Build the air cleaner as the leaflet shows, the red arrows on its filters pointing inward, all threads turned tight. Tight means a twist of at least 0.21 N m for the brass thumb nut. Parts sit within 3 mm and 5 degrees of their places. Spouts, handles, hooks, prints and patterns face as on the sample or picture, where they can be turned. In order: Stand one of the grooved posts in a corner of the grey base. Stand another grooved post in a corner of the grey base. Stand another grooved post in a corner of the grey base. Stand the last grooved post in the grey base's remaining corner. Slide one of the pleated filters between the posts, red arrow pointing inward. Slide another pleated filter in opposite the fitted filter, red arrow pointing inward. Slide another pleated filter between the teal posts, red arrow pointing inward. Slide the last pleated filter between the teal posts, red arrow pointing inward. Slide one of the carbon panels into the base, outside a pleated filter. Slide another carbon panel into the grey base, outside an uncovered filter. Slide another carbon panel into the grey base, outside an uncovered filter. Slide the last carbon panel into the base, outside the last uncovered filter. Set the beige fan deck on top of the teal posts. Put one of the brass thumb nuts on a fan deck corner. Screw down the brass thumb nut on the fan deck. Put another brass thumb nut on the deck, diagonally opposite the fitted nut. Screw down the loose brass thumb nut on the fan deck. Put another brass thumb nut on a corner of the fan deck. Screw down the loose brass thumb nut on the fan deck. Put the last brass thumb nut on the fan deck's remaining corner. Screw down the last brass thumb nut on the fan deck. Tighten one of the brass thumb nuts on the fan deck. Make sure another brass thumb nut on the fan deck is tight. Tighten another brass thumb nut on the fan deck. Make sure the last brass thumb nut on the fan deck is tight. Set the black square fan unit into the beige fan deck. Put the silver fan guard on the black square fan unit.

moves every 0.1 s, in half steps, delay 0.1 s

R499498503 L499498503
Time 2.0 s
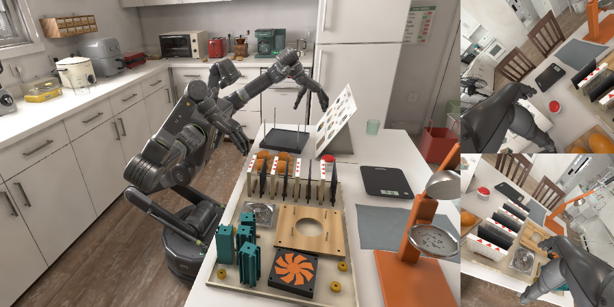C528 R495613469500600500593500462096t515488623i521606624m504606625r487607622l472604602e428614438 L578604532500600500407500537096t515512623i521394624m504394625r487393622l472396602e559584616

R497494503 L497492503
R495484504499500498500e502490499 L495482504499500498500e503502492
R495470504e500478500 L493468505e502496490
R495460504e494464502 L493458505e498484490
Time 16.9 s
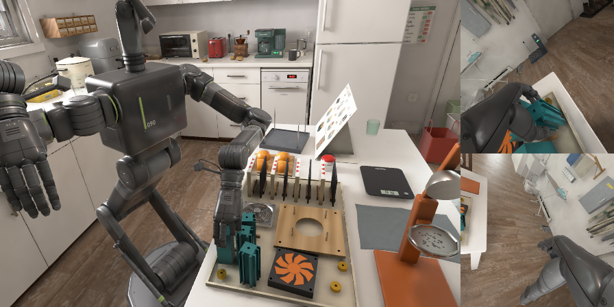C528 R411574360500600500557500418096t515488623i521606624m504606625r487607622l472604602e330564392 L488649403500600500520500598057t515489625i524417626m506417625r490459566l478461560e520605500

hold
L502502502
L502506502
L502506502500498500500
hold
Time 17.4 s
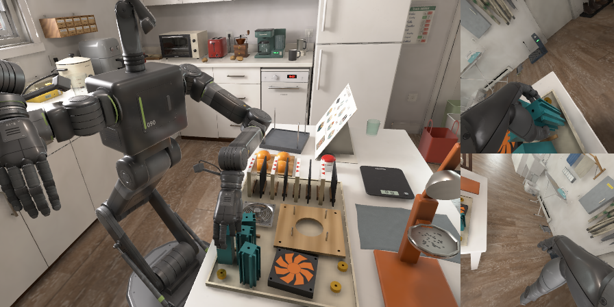C528 R411575360500600500557500418096t515488623i521606624m504606625r487607622l472604602e330564392 L488650403500600500520500598057t515489625i524417626m506417625r490459566l478461560e520605500

hold
Lt500497500i500502500m500503500
Lt500495500i500505500m500505500
Lm500505500
Lt500496500i500505500m500505500
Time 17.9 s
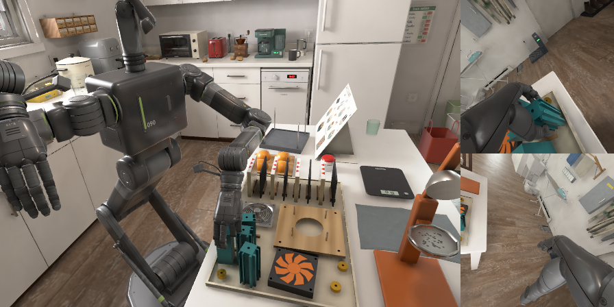C528 R411574360500600500557500418096t515488623i521606624m504606625r487607622l472604602e330564392 L488650403500600500520500598048t515485625i524421626m506422625r490459566l478461560e520605500

Lt500496500i500505500m500505500
Lt500496500i500506500m500505500
Lt500496500i500506500m500505500
Lt500496500i500506500m500505500
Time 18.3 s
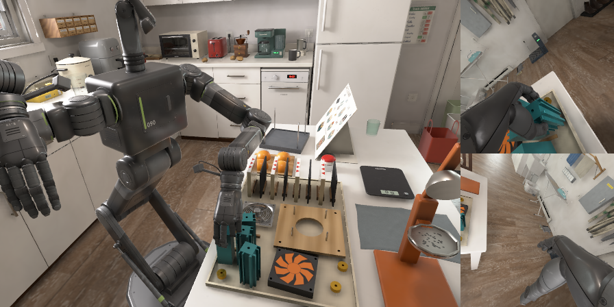C528 R411574360500600500557500418096t515488623i521606624m504606625r487607622l472604602e330564392 L488650403500600500520500598037t516481625i524428626m506428625r490459566l478461560e520605500

Lt499495500i500506500m500505500
Lt499495500i500506500m500505500
Lt500497499i500502499m500502499
Lt501489497i499504498m500504498r500500498l501500498
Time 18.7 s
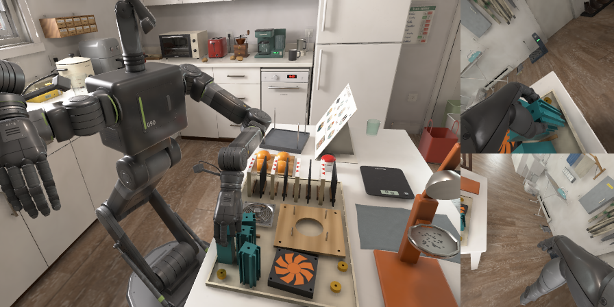C528 R411574360500600500557500418096t515488623i521606624m504606625r487607622l472604602e330564392 L488650403500600500520500598033t515480625i524432626m506431626r490459566l478461560e520605500

Lt502482496i499507498m500507497r500500497
Lt502480495i499509498m500508497l501499497
L502492500i499510498m499509497r500500497
L502470500r500500497l501500497
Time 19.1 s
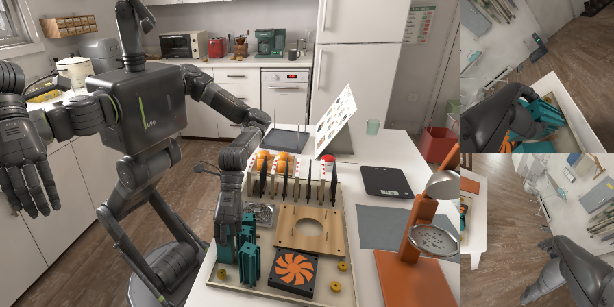C528 R411575360500600500557500418096t515488623i521606624m504606625r487607622l472604602e330564392 L489649403500600500520500598031t515477624i524432625m506431625r490459562l479460557e520605500

L500442502l500500498
L500414502r500500497l500500498
L501396504l500500498e519444488
L504384509
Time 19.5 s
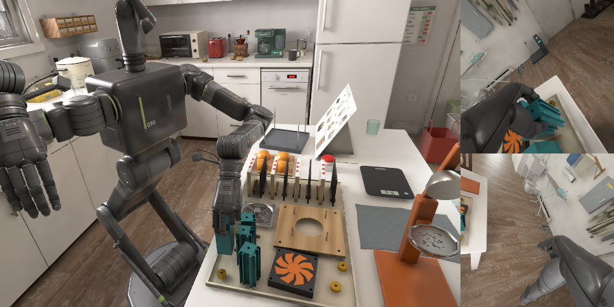C528 R411574360500600500557500418096t515488623i521606624m504606625r487607622l472604602e330564392 L489632403500600500520500598031t515477624i524432625m506431625r490460559l479460554e523598499

L510386519r500499497l500499498
L521402544500498500500
L532424560500496500500
L526456549r500499499l500499499
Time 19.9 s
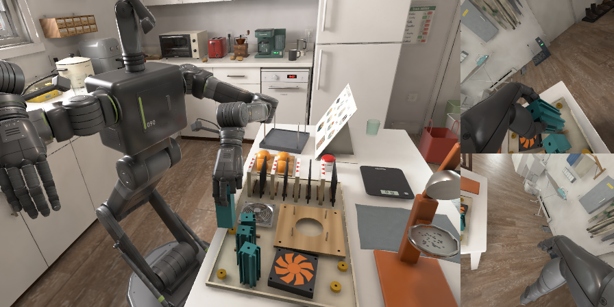C528 R411575360500600500557500418096t515488623i521606624m504606625r487607622l472604602e330564392 L492615410500600499518501598031t515477624i524432625m506431625r490459557l478459552e528589503

hold
hold
L500500498r500499499l500500499
hold
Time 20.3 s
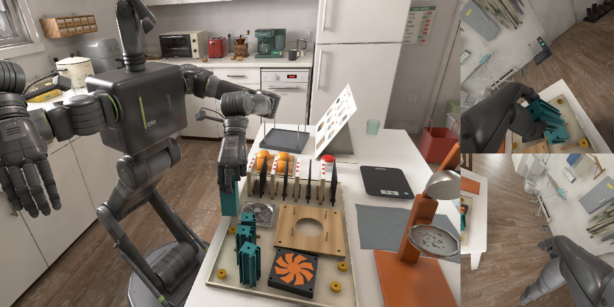C528 R411575360500600500557500418096t515488623i521606624m504606625r487607622l472604602e330564392 L493613413500600500518500598031t515477624i524432625m506431625r490458556l478458551e529588505

hold
hold
L503498505
hold
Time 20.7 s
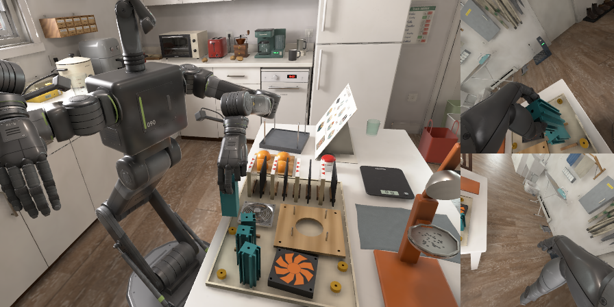C528 R411574360500600500557500418096t515488623i521606624m504606625r487607622l472604602e330564392 L494613413500600500518500598031t515477624i524432625m506431625r490457556l478458551e530588505

hold
hold
L522490542500494500500
L542480581500488500500
L557478605500482500500
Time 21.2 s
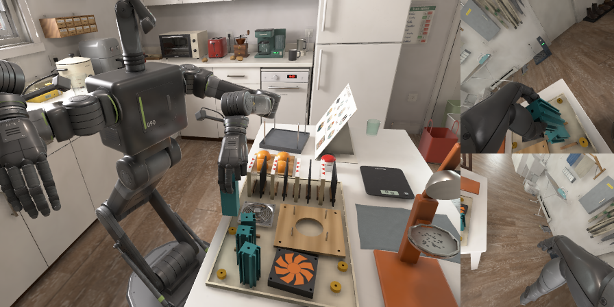C528 R411575359500600500557500418096t515488623i521606624m504606625r487607622l472604602e330564392 L496612417501600500515500599031t515477624i524432625m506431625r490457556l478458551e532588513

L556482607500480500500e526490606
L554488606500480500500
L553490602500480500500
L553492604502480500500
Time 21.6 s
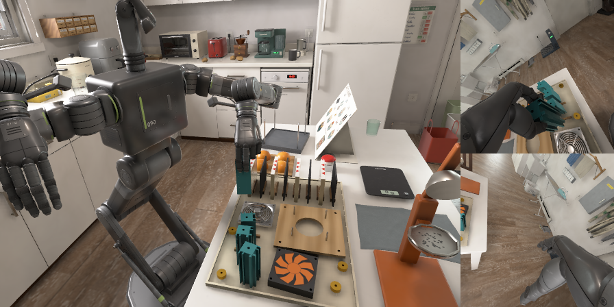C528 R411574360500600500557500418096t515488623i521606624m504606625r487607622l472604602e330564392 L509609441501600499500501600031t515477624i524432625m506431625r490457556l478458551e536586535

L555492604502478500500
L555492604502478500500
L557492605500478500500
L555492602500480502500
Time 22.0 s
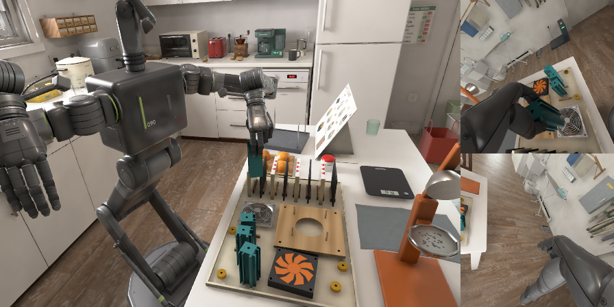C528 R411574360500600500557500418096t515488623i521606624m504606625r487607622l472604602e329564392 L519607462501600499485501599031t515477624i524432625m506431625r490457556l478458551e533584559

L555490604500480500500
L555490602502480500500
L555492602502478500500
L555492602500478500500
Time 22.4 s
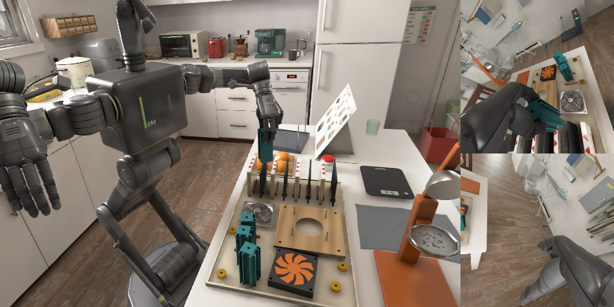C528 R411574360500600500557500418096t515488623i521606624m504606625r487607622l472604602e329564392 L530606483501600499470501595031t515477624i524432625m506431625r490457556l478458551e523578583

L553492602500480500500
L555492602502480500500
L555492602502478500500
L558492601500478500500
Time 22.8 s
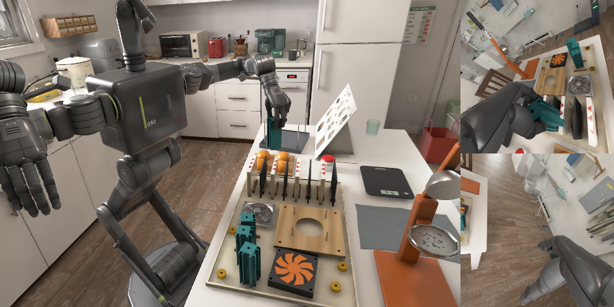C528 R411574360500600500557500418096t515488623i521606624m504606625r487607622l472604602e329564392 L541604504501600500456501590031t515477624i524432625m506431625r490457556l478458551e508567600

L557492603500478500500e426452549
L557492603500478500500e432466540
L556492600500478500500e443472528
L556492600502478500500
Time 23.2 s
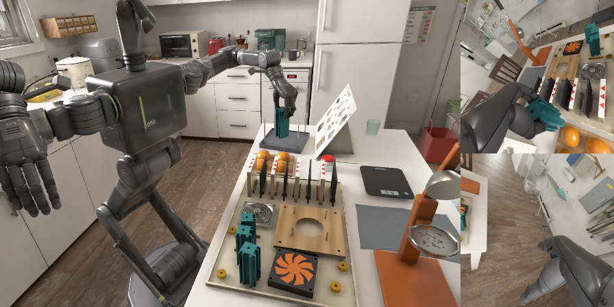C528 R411574360500600500557500418096t515488623i521606624m504606625r487607622l472604602e330564392 L551603523501600499445501583031t515477624i524432625m506431625r490457556l478458551e493559609

L554492600502480500500
L554490600500480500500
L556492600500478500500
L556492600502478500500
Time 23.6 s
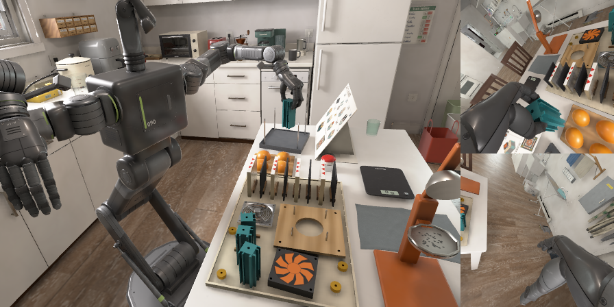C528 R411574360500600500557500418096t515488623i521606624m504606625r487607622l472604602e330564392 L562602544500600499433501574031t515477624i524432625m506431625r490457556l478458551e486555611

L556492600502478500500
L554492600500478500500
L554490600500478500500
L556490600502480498500
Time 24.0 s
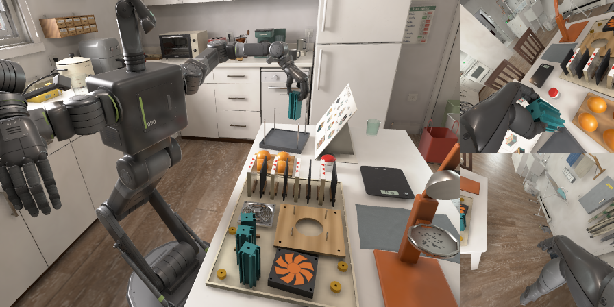C528 R411574360500600500557500418096t515488623i521606624m504606625r487607622l472604602e330564392 L572600565500600499422501563031t515477624i524432625m506431625r490457556l478458551e484555612

L556490600502480498500
L556492600502480500500
L555492602500480500500i498511497m500509497
L555496602500484500500
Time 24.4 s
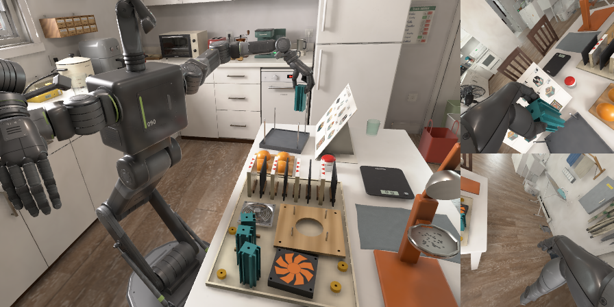C528 R411574361500600500557500418096t515488623i521606624m504606625r487607622l472604602e330564392 L585599588500600499413500550031t515477624i524432625m506431625r490457556l478458551e489557610

L554500600502486498500
L550510589502490498500
L543520575502494498500
L527530545
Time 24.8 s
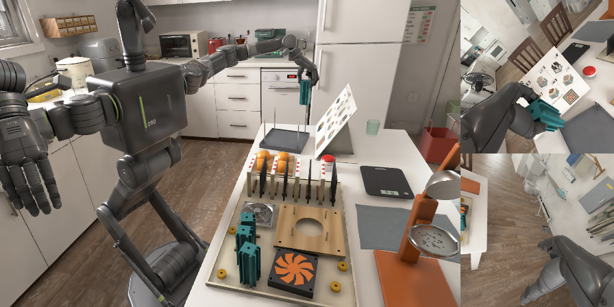C528 R411574361500600500557500418096t515488623i521606624m504606625r487607622l472604602e330564392 L594600606501600499410501544031t515477624i523432625m506431625r490457556l478458551e500562605

L513532517502498500500
L502520502
L500506498
hold
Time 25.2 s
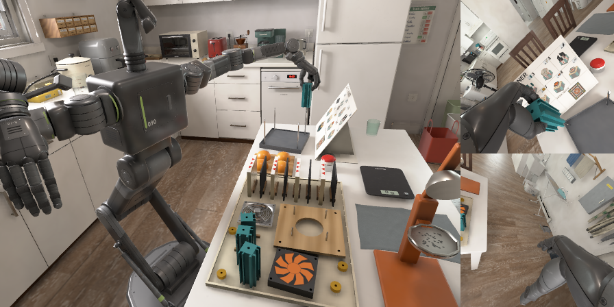C528 R411574361500600500557500418096t515488623i521606624m504606625r487607622l472604602e329564392 L596606610500600500410500543031t515477624i523432625m506431625r490457556l478458551e501564604

L501498496
hold
hold
hold
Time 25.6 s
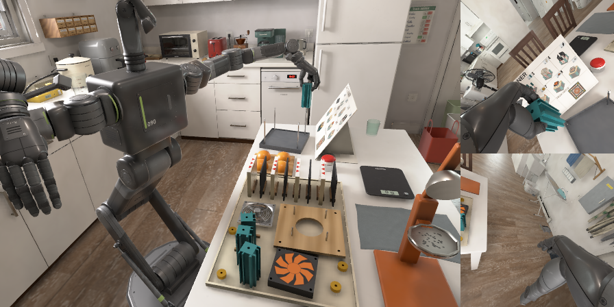C528 R411574361500600500557500418096t515488623i521606624m504606625r487607622l472604602e330564392 L596606610500600500410500543031t515477624i523432625m506431625r490457556l478458551e501564604

hold
hold
L499496494
L498496491
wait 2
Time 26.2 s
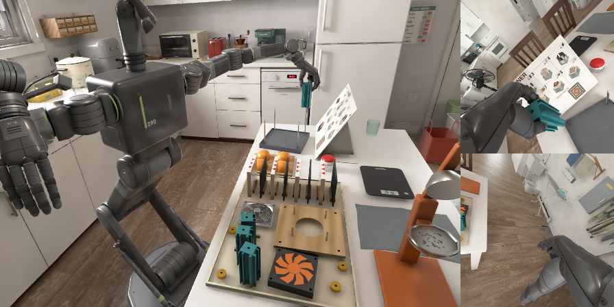C528 R411574361500600500557500418096t515488623i521606624m504606625r487607622l472604602e330564392 L596606609500600500410500543031t515477624i523432625m506431625r490457556l478458551e500563605

L501498496
hold
hold
L500504498498500500500
L500512500
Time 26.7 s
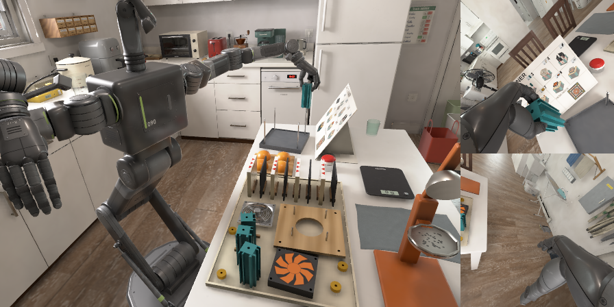C528 R411574361500600500557500418096t515488623i521606624m504606625r487607622l472604602e330564392 L596606609501600500410501543031t515477624i523432625m506431625r490457556l478458551e500563605

L500516500
L500514498500502500500
L500508498
hold
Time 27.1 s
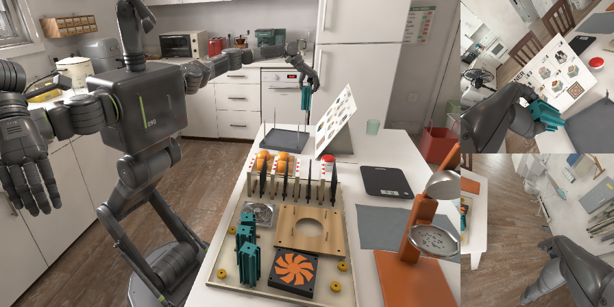C528 R411574361500600500557500418096t515488623i521606624m504606625r487607622l472604602e330564392 L596610610501600499410501543031t515477624i523432625m506431625r490457556l478458551e501563605

L501498496
hold
Lt501482496
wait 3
L500498498
L500502498500498500500
L500506498
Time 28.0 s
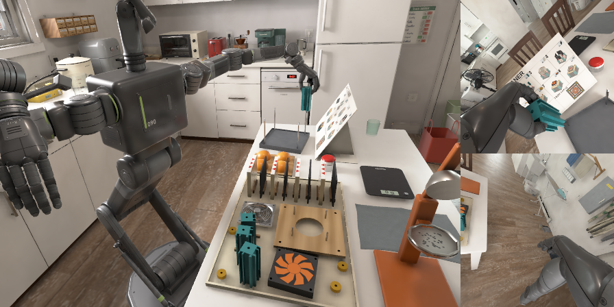C528 R411574361500600500557500418096t515488623i521606624m504606625r487607622l472604602e330564392 L596610609501600499410501543031t515478624i523432625m506431625r490457556l478458551e501563605

L500508498
L500508498
L500510498
L501508496
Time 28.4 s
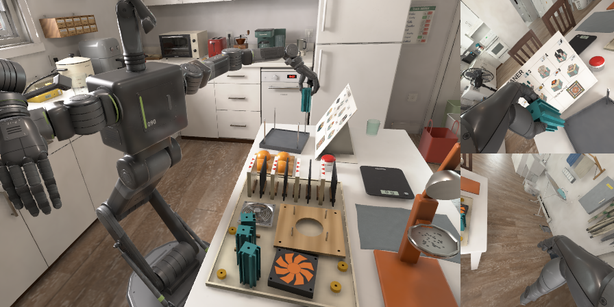C528 R411574361500600500557500418096t515488623i521606624m504606625r487607622l472604602e330564392 L596612610501600499410501543031t515478624i523432625m506431625r490457556l478458551e500563605

hold
hold
L500498498
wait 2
L501508496
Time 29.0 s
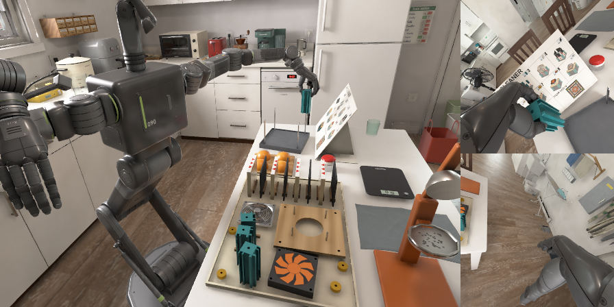C528 R411574361500600500557500418096t515488623i521606624m504606625r487607622l472604602e330564392 L596613610501600499410501543031t515478624i523432625m506432625r490457556l478458551e500564605

L498524498
L498542498
L498554498
L499564496500502500500
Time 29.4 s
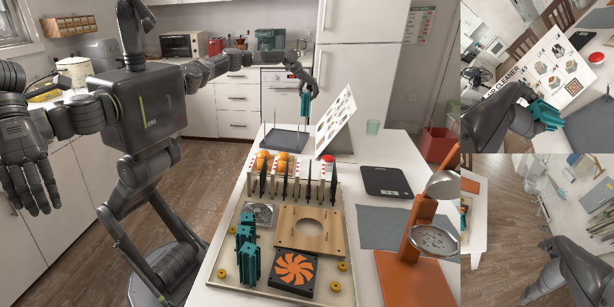C528 R411574361500600500557500418096t515488623i521606624m504606625r487607622l472604602e330564392 L596623609501600499410501543031t515478624i523432625m506431625r490457556l478458551e501564605

L498570498
L500572498
L498570498
L498562498
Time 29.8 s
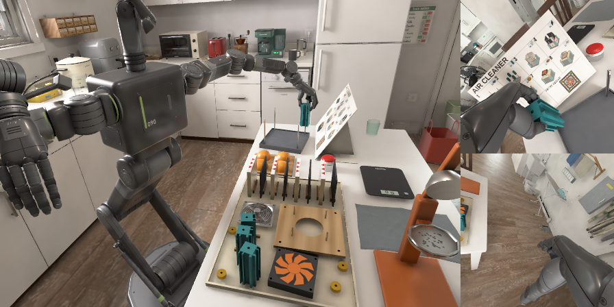C528 R411574361500600500557500418096t515488623i521606624m504606625r487607622l472604602e330564392 L596637609501600498410501543031t515477624i523432625m506431625r490457556l478458551e504567603

L498550498502500500500
L498532498
L498516498
L498508498
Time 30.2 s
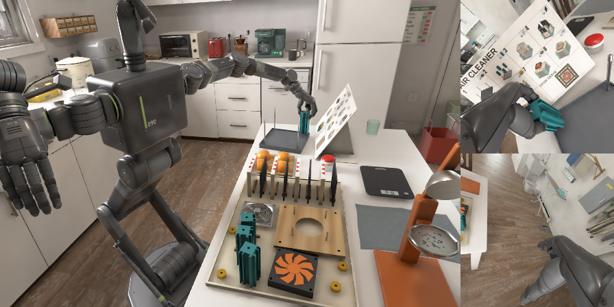C528 R411574361500600500557500418096t515488623i521606624m504606625r487607622l472604602e329564392 L596644609501600499410501543031t515477624i523432625m506431625r490457556l478458551e506570601

L498510498
L500510500
L500508500
L502502500
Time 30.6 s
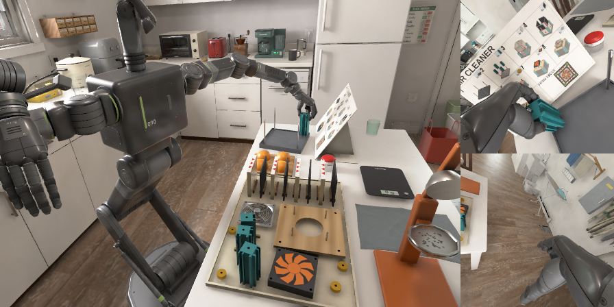C528 R411574361500600500557500418096t515488623i521606624m504606625r487607622l472604602e329564392 L596646609501600499410501543031t515477624i523432625m506431625r490457556l478458551e507571601

L504500499
L504498499
hold
hold
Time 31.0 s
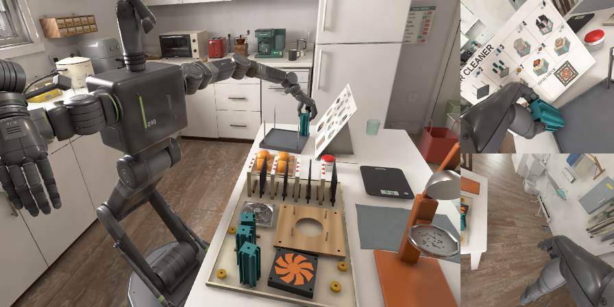C528 R411574361500600500557500418096t515488623i521606624m504606625r487607622l472604602e330564392 L596647610501600499410501543031t516478624i523432625m506432625r490457556l478458551e507571600

Lt500484497i500509498m500508498
Lt500493499i500504499m500503499
Lt500501500i500499500m500499500
hold
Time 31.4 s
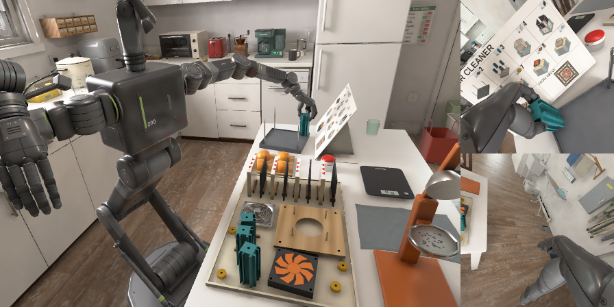C528 R411574361500600500557500418096t515488623i521606624m504606625r487607622l472604602e330564392 L596646610501600499410501543034t516479625i524431625m506431625r490457556l478458551e507571600

Lt500501500i499498500m500498500
Lt500502500i499498500m500498500
Lt499504500i500495500m500495500
Lt499510500i500490500m500490500r500503503l500501501
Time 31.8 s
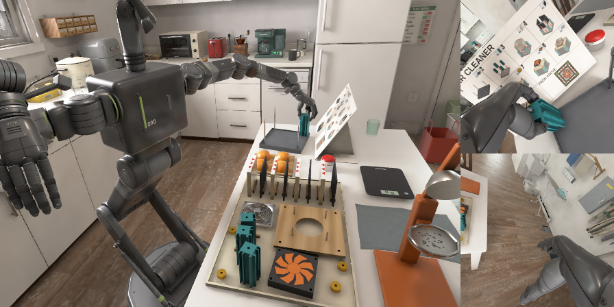C528 R411574361500600500557500418096t515488623i521606624m504606625r487607622l472604602e330564392 L596646610501600499410501543041t516482625i523427625m506426625r490457556l478458551e507571600

Lt499510500i501489500m500489500r500502506l501502505
Lr500501505l501501504
Lt500502500r500500503l501501506
Lr500500502
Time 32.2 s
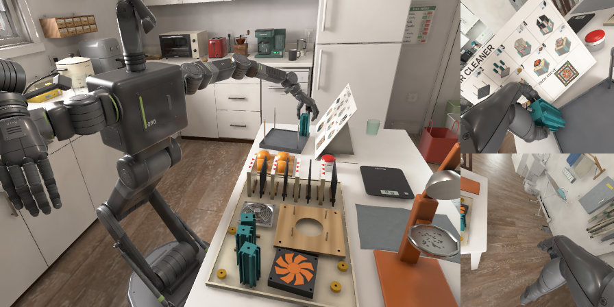C528 R411574361500600500557500418096t515488623i521606624m504606625r487607622l472604602e330564392 L596646610501600499410501543058t515491625i524417625m506417625r490459562l479461557e507571600

Lr500500502l500501504
Lr500500502l500500502
Lr500500502
L500496498r500500502
L500494498r500500502
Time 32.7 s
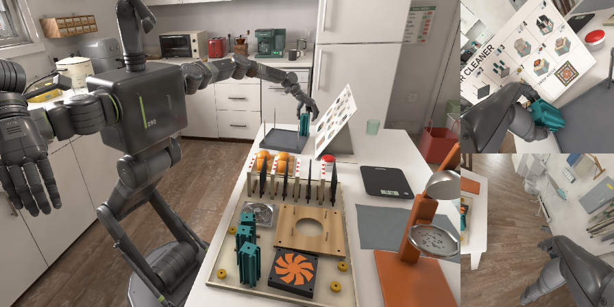C528 R411574361500600500557500418096t515488623i521606624m504606625r487607622l472604602e330564392 L596646610501600499410501543058t515490625i524417625m506417625r490459565l478461559e507571600

L500474498
L500450498
L501420496
L496402489
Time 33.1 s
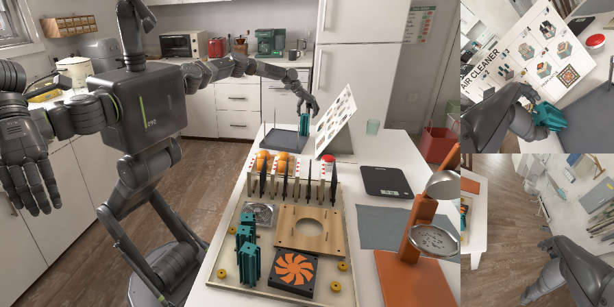C528 R411574361500600500557500418096t515488623i521606624m504606625r487607622l472604602e330564392 L596635609501600499410501543058t515490625i524417625m506417625r490460566l478461559e505568602

L484410460500498500500
L467438425
L455466398500498500500e442458530
L450482391500496500500e450460522
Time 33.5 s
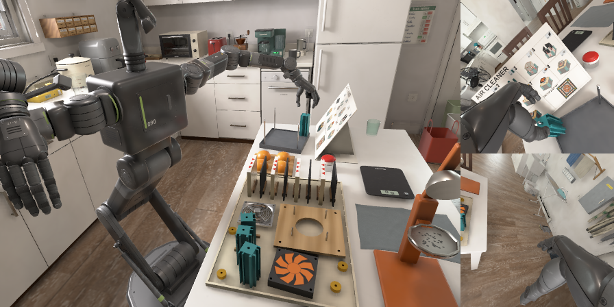C528 R411574361500600500557500418096t515488623i521606624m504606625r487607622l472604602e330564392 L589624595501600500409501542058t515490625i524417625m506417625r490459566l478461559e494559608

L451494387498494502500e464464513
L451500387498492502500e474464507
L451504387500492502500
L451504387500492502500
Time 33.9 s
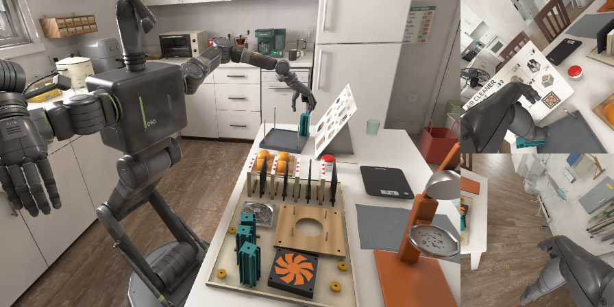C528 R411574360500600500557500418096t515488623i521606624m504606625r487607622l472604602e330564392 L581624576501600500407501538058t515490625i524417625m506417625r490460566l478461559e489552610

L451504387500492502500
L451502389498492500500
L451504389498492500500
L451504389498492500500
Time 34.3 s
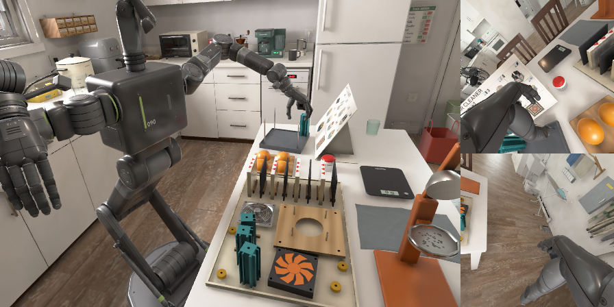C528 R411574360500600500557500418096t515488623i521606624m504606625r487607622l472604602e330564392 L570624553501600500406501533058t515490625i524417625m506417625r490459566l478461559e490550608

L453504389500492502500
L452502391500492502500
L452504391500492502500
L454504392500492500500
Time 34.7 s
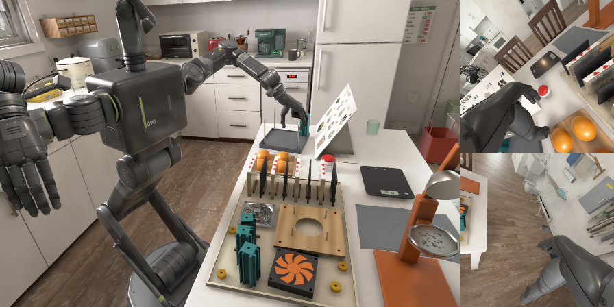C528 R411574360500600500557500418096t515488623i521606624m504606625r487607622l472604602e330564392 L559625529500600500404500527058t515490625i524417625m506417625r490459566l478461559e499559606

L453504389500492500500
L452504391500492500500
L452504391500492500500
L452504391502492500500e579592403
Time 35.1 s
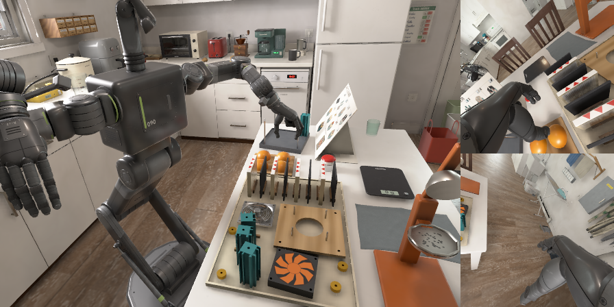C528 R411574360500600500557500418096t515488623i521606624m504606625r487607622l472604602e330564392 L549626506501600499402501521058t515490625i524417625m506417625r490460566l478461559e514577594

L450504391502492502500e575584385
L452502391502494500500
L452504393500494500500
L452504393500492500500
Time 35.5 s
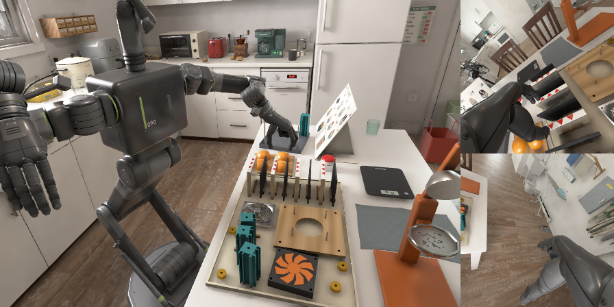C528 R411574360500600500557500418096t515488623i521606624m504606625r487607622l472604602e330564392 L540627487501600500401501517058t515490625i524417625m506417625r490460566l478461559e527593569

L450504391500492502500e532540355
L450504391502492502500e530506357
L452504391502492500500e526476362
L452504393500494500500e517460367
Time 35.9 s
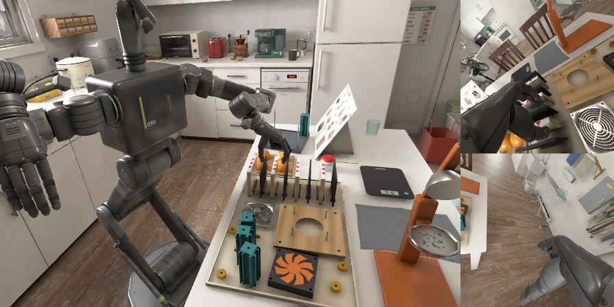C528 R411574360500600500557500418096t515488623i521606624m504606625r487607622l472604602e329564392 L530627465500600500401500511058t515490625i524417625m506417625r490460566l478461559e533596539

L452504393500494500500e508452371
L452504395500492502500e498446370
L452502393500492502500e487440374
L452504393498494500500e474436376
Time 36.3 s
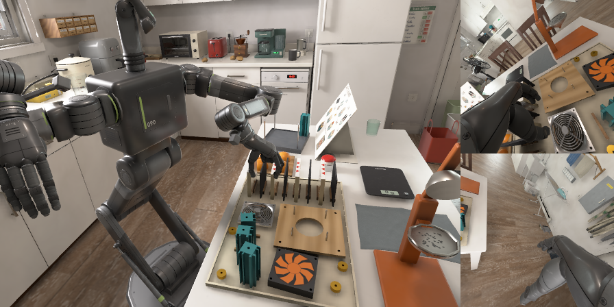C528 R411575360500600500557500418096t515488623i521606624m504606625r487607622l472604602e330564392 L520629443500600501400500506058t515490625i524417625m506417625r490460566l478461559e533586513

L453504395498494500500e462440383
L453510397e451460389
L456518404500496502500
L461528418
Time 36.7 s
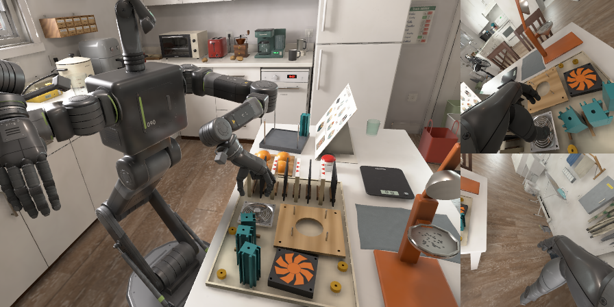C528 R411575360500600500557500418096t515488623i521606624m504606625r487607622l472604602e330564392 L509632419500600501400500502058t515490625i524417625m506417625r490460566l478461559e524578491

L475534445
L489538475498500500500
L499528496
hold
